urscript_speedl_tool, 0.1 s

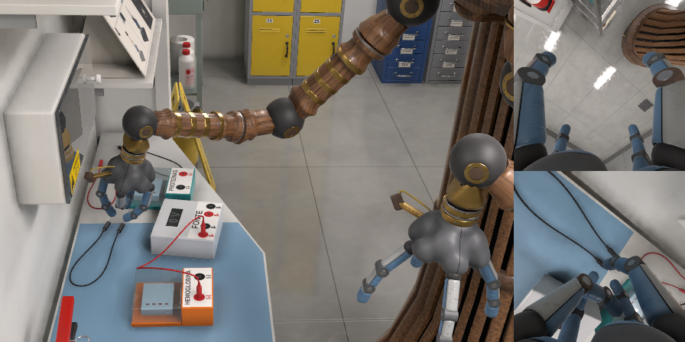R -312 1062 1526, -23 97 7, 15 -4 99, 0, tips 0 34 121, 22 0 179, 0 44 179, -15 0 179. L 317 809 928, -10 99 3, 2 -2 100, 195, tips 0 110 179, 110 0 179, 0 -110 179, -110 0 179. Base. Camera 1127, 2 52 86, 100 -3 0

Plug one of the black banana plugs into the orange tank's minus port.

speedl(in_tool([-0.004, -0.012, 0.081, 0.00, 0.00, 0.00]), a=5) # right
rq_move(255) # right
set_thumb([0.000, 0.000, 0.000]) # right
set_index([0.000, 0.000, 0.000]) # right
set_middle([0.000, 0.000, 0.000]) # right
set_ring([0.000, 0.000, 0.000]) # right
speedl(in_tool([0.000, 0.000, 0.000, 0.00, 0.00, 0.00]), a=5) # left
rq_move(0) # left
set_thumb([0.000, 0.000, 0.000]) # left
set_index([0.000, 0.000, 0.000]) # left
set_middle([0.000, 0.000, 0.000]) # left
set_ring([0.000, 0.000, 0.000]) # left
set_base([0.000, 0.000, 0.00])
